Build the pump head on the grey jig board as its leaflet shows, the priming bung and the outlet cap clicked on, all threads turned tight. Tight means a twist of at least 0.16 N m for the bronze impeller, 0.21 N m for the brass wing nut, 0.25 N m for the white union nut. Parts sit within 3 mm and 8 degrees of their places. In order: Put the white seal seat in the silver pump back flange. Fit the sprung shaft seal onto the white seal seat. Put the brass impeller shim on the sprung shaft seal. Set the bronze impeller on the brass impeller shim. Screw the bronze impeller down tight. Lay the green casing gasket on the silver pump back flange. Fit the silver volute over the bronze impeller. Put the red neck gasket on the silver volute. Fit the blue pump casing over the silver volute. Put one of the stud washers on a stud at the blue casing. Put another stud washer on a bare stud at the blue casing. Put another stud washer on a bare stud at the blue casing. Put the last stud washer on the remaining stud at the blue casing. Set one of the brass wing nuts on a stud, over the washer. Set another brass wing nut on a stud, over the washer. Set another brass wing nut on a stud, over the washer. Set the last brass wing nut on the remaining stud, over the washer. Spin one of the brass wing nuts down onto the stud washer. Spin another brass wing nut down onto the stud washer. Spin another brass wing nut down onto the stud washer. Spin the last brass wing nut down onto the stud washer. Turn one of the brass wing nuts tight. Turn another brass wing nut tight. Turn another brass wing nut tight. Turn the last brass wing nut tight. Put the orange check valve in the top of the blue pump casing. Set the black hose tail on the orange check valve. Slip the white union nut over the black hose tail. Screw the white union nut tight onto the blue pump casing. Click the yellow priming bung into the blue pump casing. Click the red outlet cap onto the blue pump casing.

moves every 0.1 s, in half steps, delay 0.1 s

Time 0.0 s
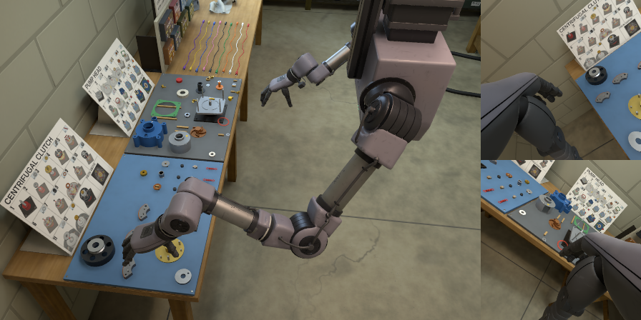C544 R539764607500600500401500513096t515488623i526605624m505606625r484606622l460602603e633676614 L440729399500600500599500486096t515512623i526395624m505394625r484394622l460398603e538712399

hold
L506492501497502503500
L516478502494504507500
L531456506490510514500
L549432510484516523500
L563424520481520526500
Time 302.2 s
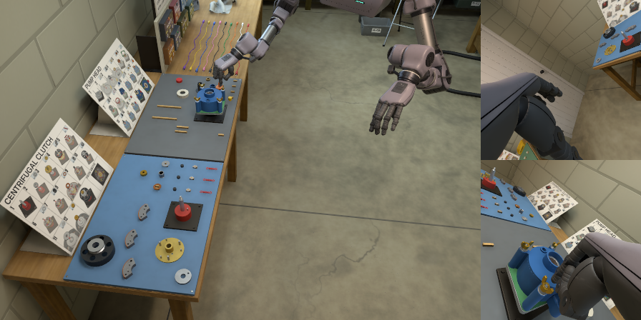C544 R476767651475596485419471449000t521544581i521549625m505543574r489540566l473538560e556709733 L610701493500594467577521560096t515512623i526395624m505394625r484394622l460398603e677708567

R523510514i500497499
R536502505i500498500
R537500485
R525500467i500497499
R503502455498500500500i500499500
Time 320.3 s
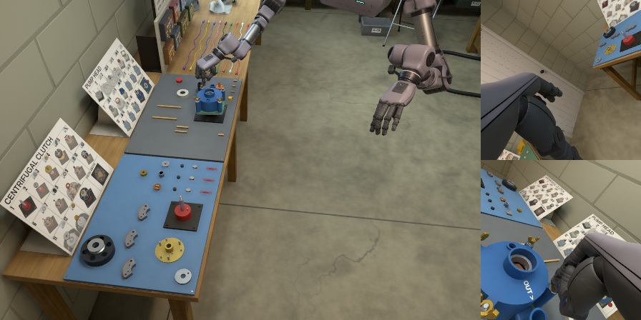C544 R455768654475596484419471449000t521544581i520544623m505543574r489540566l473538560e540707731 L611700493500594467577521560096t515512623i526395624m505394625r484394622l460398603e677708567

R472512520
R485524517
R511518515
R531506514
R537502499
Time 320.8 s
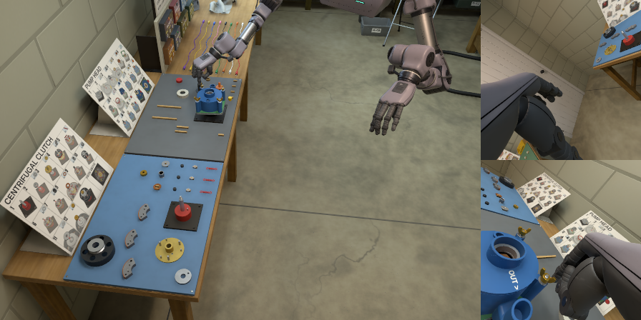C544 R452771659475596484419471449000t521544581i521551626m505543574r489540566l473538560e537704733 L611700493500594467577521560096t515512623i526395624m505394625r484394622l460398603e677708567

R535502478i499494498
R517502459i499493498
R499500454i500497499
R490486475i500501500
R487476501i500501500
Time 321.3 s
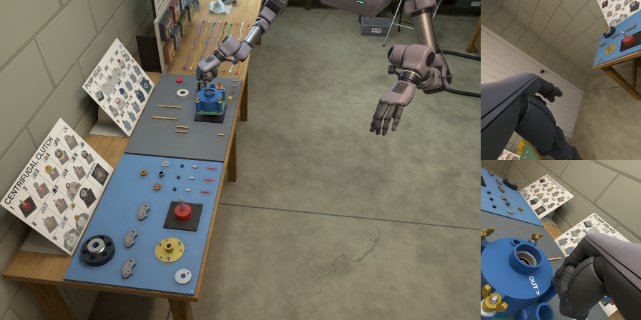C544 R457771653475596484419471449000t521543581i520543623m505543574r489540566l473538560e542708730 L611700493500594467577521560096t515512623i526395624m505394625r484394622l460398603e677708567

R479482519i500501500
R469494525i500501501
R472512522i500502501
R485524517i500502501
R511520515i500503501
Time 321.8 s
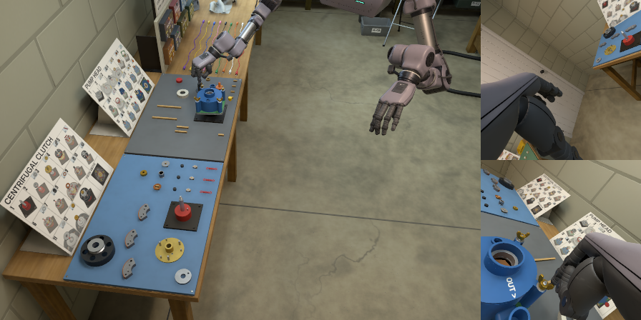C544 R450770658476596484419471449000t521544581i520546624m505543574r489540566l473538560e536705732 L611700493500594467577521560096t515512623i526395624m505394625r484394622l460398603e677708567

R531506514
R539502500
R536502480
R522502471
R507500473
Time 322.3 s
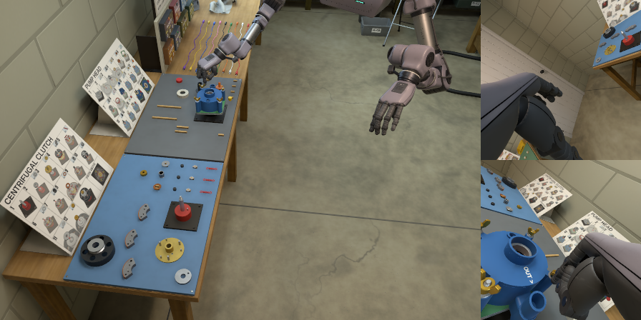C544 R458771656475596485419471449000t521544581i520545624m505543574r489540566l473538560e542706732 L611700493500594467577521560096t515512623i526395624m505394625r484394622l460398603e677708567

R498498483i500502501
Ri500502501
Ri500503501
Ri500505502
hold
R498494500
R500490502i501507502
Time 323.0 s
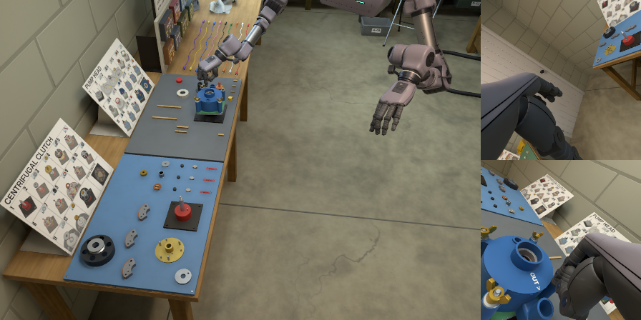C544 R458771655476596485419471449000t521543581i520543623m505543574r489540566l473538560e542708731 L611700493500594467577521560096t515512623i526395624m505394625r484394622l460398603e677708567

R499480498i501508503
R495470486
R488468460
R479472429i501508503
R477488414i500499500
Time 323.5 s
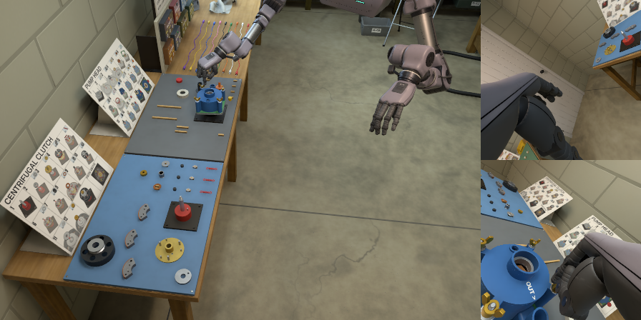C544 R457766651475596484419471449000t521544581i521550625m505543574r489540566l473538560e541707730 L611701493500594467577521560096t515512623i526395624m505394625r484394622l460398603e677708567

R477502412i500497499
R482516431i500496499
R490526458
R498524485
R501516496
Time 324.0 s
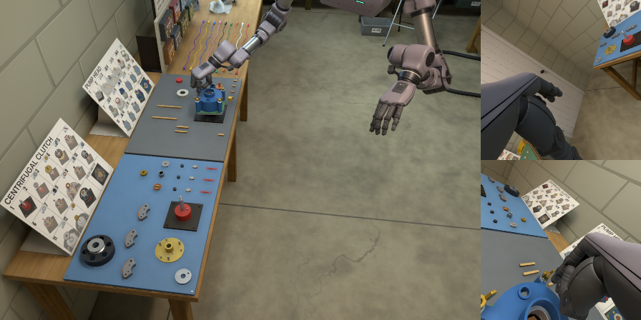C544 R452769632476596484419471449000t521544581i520546624m505543574r489540566l473538560e542720707 L611700493500594467577521560096t515512623i526395624m505394625r484394622l460398603e677708567

R508508492
R515502481
R506500469
R493498463
R488486481
